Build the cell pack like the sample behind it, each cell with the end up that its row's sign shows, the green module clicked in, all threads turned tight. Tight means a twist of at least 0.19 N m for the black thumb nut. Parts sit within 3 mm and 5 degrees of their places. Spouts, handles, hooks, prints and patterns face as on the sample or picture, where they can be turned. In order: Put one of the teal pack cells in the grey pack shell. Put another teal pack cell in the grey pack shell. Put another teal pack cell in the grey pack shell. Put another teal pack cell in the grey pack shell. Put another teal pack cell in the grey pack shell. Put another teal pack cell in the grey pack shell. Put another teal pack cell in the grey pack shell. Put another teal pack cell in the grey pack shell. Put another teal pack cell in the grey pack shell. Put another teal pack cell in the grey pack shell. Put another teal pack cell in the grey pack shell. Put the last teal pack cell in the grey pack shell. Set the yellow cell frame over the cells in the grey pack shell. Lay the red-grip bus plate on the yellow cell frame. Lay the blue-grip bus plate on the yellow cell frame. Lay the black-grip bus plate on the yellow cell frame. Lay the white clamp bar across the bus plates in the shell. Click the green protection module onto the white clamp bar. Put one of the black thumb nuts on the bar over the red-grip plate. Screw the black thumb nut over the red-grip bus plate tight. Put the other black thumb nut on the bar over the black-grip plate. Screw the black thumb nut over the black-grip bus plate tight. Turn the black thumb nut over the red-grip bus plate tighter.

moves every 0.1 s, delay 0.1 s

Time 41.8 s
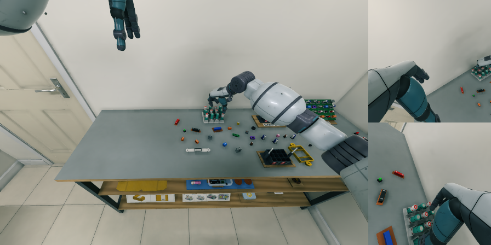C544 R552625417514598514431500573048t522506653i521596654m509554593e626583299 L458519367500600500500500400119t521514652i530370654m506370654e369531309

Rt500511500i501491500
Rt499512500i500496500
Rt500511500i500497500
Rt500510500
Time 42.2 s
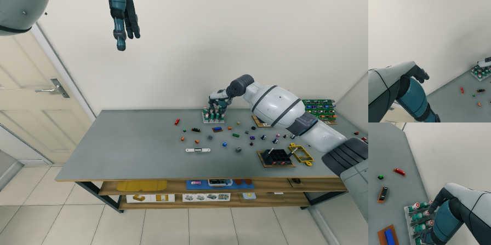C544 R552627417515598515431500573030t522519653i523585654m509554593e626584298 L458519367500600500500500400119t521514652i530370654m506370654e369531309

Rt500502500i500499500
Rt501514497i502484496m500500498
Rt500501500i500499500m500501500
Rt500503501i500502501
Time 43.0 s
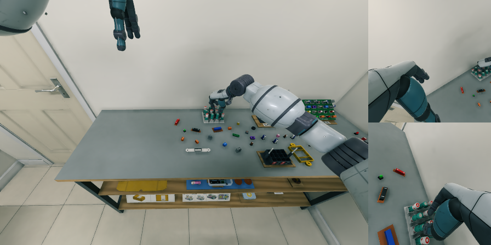C544 R552627417515598515431500573005t522539652i524573653m509555592e626584298 L458519367500600500500500400119t521514652i530370654m506370654e369531309

Ri497517504
Rt500494501
hold
hold
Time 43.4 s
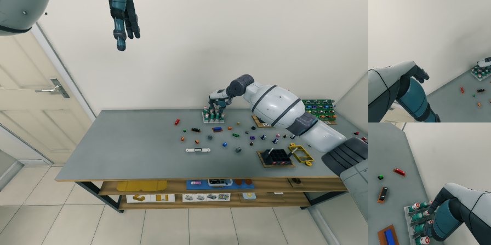C544 R552627417515598515431500573016t521532653i523584654m509555593e626584298 L458519367500600500500500400119t521514652i530370654m506370654e369531309

R503503500
R506506501
R510512503499501500500
R511515504
R507518502
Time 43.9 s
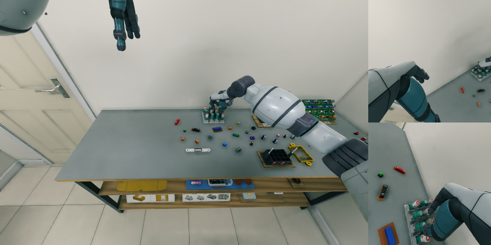C544 R555629418515598514432500573017t521532653i523584654m509555593e626584298 L458519367500600500500500400119t521514652i530370654m506370654e369531309

R503518501t500502500
R500516500t500505500i500496500
R500511500t500508500i500493500
R500506500t500510500i501490500
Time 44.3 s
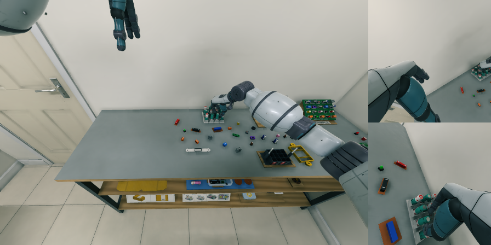C544 R557637418515598514432500573015t521534653i523583654m509555593e626587297 L458519367500600500500500400119t521514652i530370654m506370654e369531309

R500502500t500501500i500499500m500500499
Rt501506498i501494498m500499497
Rt502511496i502489496m500499496
Rt502516495i503485495m500499496
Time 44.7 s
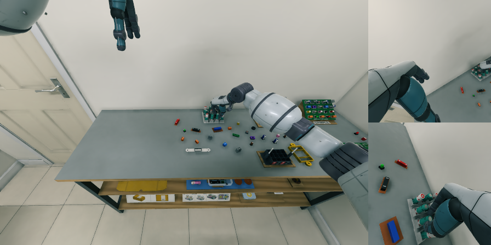C544 R556638418515598514432500573006t521540653i524577654m509555592e625588297 L458519367500600500500500400119t521514652i530370654m506370654e369531309

Rt501514496i502486496m500500496
R500499500m500500496
R500494500m500500496
R500487500m500500496
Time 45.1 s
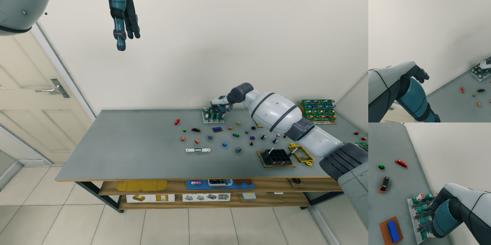C544 R556638418515598514432500573002t521542652i524575654m509554587e625588297 L458519367500600500500500400119t521514652i530370654m506370654e369531309

R501476500m500500496
R501468499500501500500
R505464496500502500500m500500496
R510468491500503500500e514485496
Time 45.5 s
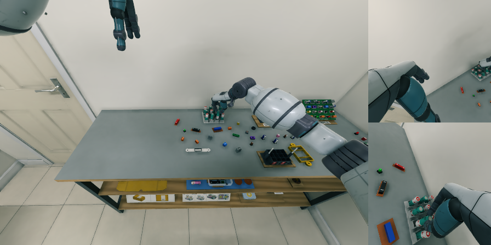C544 R557629418515598514432500574002t521542652i524575654m509554582e627585297 L458519367500600500500500400119t521514652i530370654m506370654e369531309

R517473485500504500500
R523480480500506500500t502514496m500502498
R530488473499508500500
R537494468499510500500
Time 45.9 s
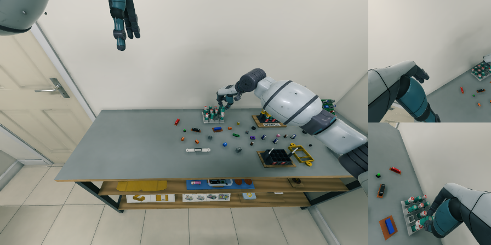C544 R563618412516598514437500578002t521542652i524575654m509555579e634579293 L458519367500600500500500400119t521514652i530370654m506370654e369531309

R541499465500511500500
R542502463500512501500
R542503462499512501500
R542503463499512500500e530481457
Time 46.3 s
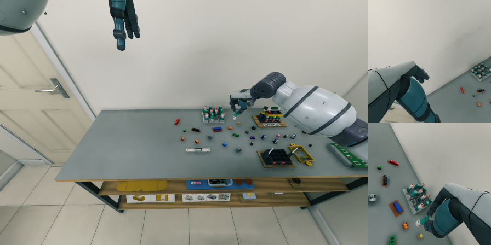C544 R579617398518598511450499586003t521542652i524575654m509556578e647576277 L458519367500600500500500400119t521514652i530370654m506370654e369531309

R542504463499511500500e528478457
R542503463500511500500e526476457
R542504462499512500500e524474457
R542503463499512500500
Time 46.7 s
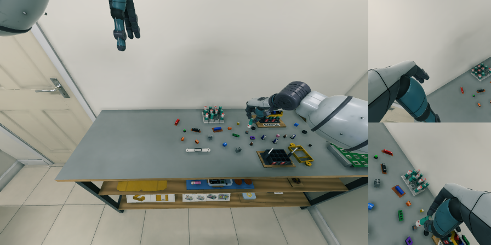C544 R597618382519598508465499594003t521542652i524575654m509556578e659568259 L458519367500600500500500400119t521514652i530370654m506370654e369531309

R542503463499512500500
R542504462499512500500
R542503463500512500500
R541503464500511500500
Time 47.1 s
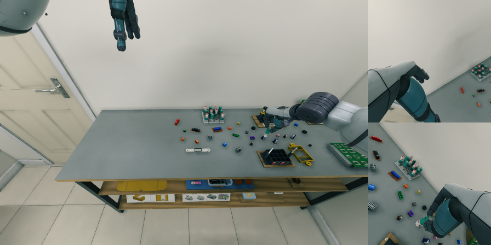C544 R614620366520598504482500598003t521542652i524575654m509556578e668554241 L458519367500600500500500400119t521514652i530370654m506370654e369531309

R537504467499510500500
R531505473499509500500
R520508483499506500500
R510510491
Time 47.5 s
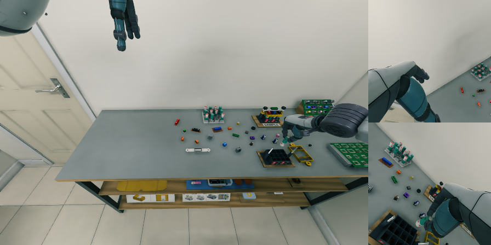C544 R629621353520598501497500600003t521542652i524575654m509556578e671538227 L458519367500600500500500400119t521514652i530370654m506370654e369531309

R504507497
hold
hold
hold
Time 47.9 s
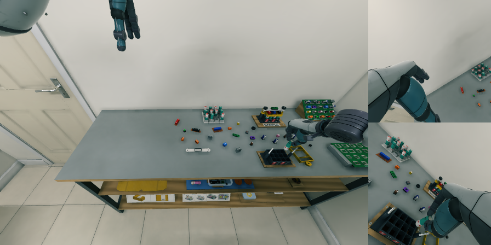C544 R632624350520598500499500600003t521542652i524575654m509556578e671536225 L458519367500600500500500400119t521514652i530370654m506370654e369531309

R498503499502501500500
R498507499503501501500
R498514498502500501500
R500520499
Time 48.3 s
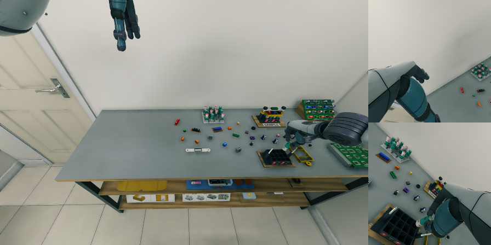C544 R632626350520598502500498600003t521542652i524575654m509556578e671536225 L458519367500600500500500400119t521514652i530370654m506370654e369531309

R500525500
R500525501t502510497i501490497
R500520500t501503499i501497499
R500513500t500499500i500501500
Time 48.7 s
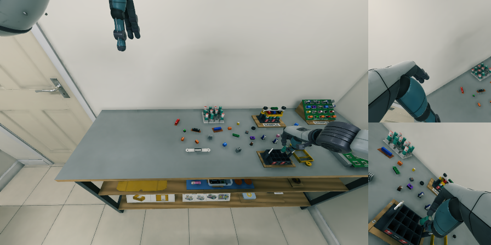C544 R632636350519598502499498600003t521542652i524575654m509556578e671539227 L458519367500600500500500400119t521514652i530370654m506370654e369531309

hold
Rt500499500
Rt500499500i500501500
R500500500t500498500i500502500
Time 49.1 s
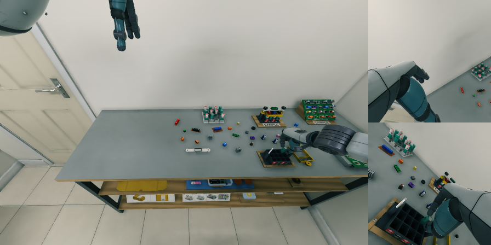C544 R632638350520598503499498600006t521540652i524577654m509556578e671541228 L458519367500600500500500400119t521514652i530370654m506370654e369531309

Rt500498500
Rt500498500m500500501
Rt500498500m500499502
hold
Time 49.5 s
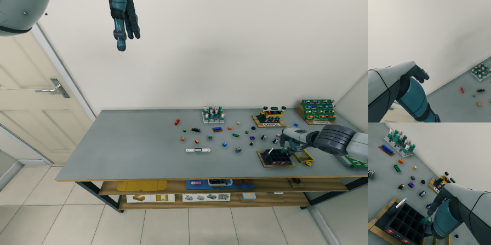C544 R632638350520598503499498600009t521538652i524579654m509556579e671541227 L458519367500600500500500400119t521514652i530370654m506370654e369531309

R500499500t500498500i499501500m500499506
R500495500m500499508
R499489501t500498501i499502501m500499508
R495482506500498500500m500501505
R490479513500496500500t501497501i500503500m500500503
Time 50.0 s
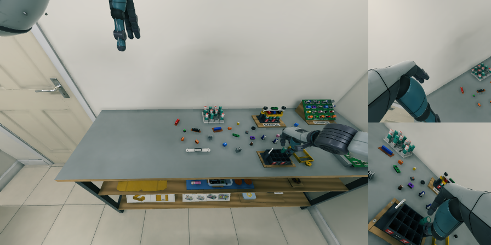C544 R631636350519598503499498600011t521536653i523580655m509554587e671540227 L458519367500600500500500400119t521514652i530370654m506370654e369531309

R481485524500494500500t501497500m499500503
R474493532500492499500m499500503
R468497538500490499500
R466497541500489500500m500500502e488539537
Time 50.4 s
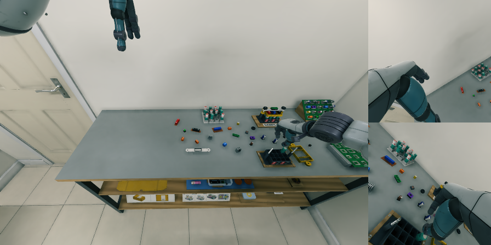C544 R624630359520598504491498600015t521533653i523583655m508554591e670548233 L458519367500600500500500400119t521514652i530370654m506370654e369531309

R464497542500489500500e486535540
R464497541500489499500
R464497541500489499500
R465497541500489500500
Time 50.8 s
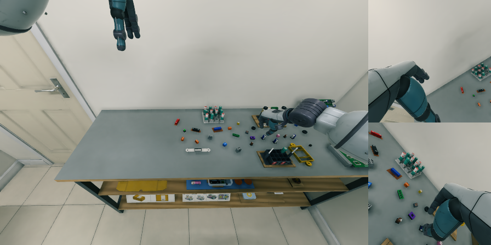C544 R610628376519598506475498597016t521533653i523583655m508554593e664563249 L458519367500600500500500400119t521514652i530370654m506370654e369531309

R465497541500489500500
R465497541501489500500
R465497541501489500500
R465497541500489499500
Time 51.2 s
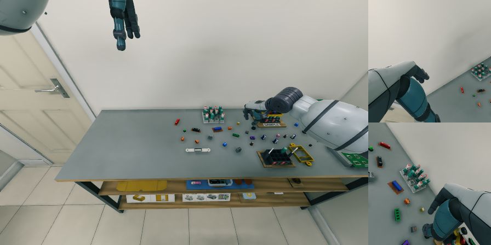C544 R595627393518598509460499592016t521533653i523583655m508554593e654574266 L458519367500600500500500400119t521514652i530370654m506370654e369531309

R465497541500489499500e470509543
R464497541501489500500e468506541
R465497541501489500500e466505540
R466498540501489500500e465504539
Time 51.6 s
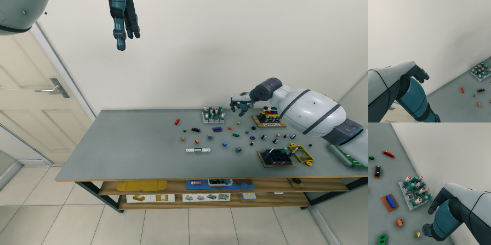C544 R581626410517598511446500584016t521533653i523583655m508554593e642578284 L458519367500600500500500400119t521514652i530370654m506370654e369531309

R469500536500490500500
R474500531500492500500
R483502520501495500500
R491507510
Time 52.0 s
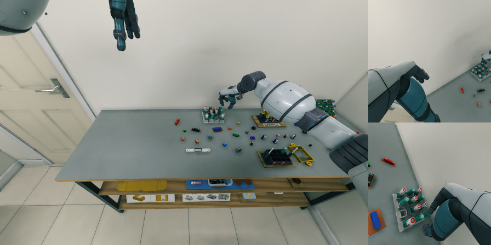C544 R568626426515598513434500575016t521533653i523583655m508554593e627579300 L458519367500600500500500400119t521514652i530370654m506370654e369531309

R497505503501499500500
hold
R501500500
hold
